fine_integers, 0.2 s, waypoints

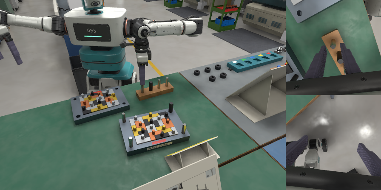R 360 -371 218, 0 0 -100, -26 -97 0, 128. L 310 296 109, 0 0 -100, -97 -22 0, 36. Base. Camera 1079 416 638, -77 -12 -63, -14 99 -2
36027,-37071,21832,31107,-4060,-59,12800,30972,29587,10882,24571,-19564,81,3579,0,0,0

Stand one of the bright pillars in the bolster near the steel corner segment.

36031,-37071,21835,31103,-4058,-56,12800,31073,29597,9982,24592,-19562,42,3580,-3,2,0
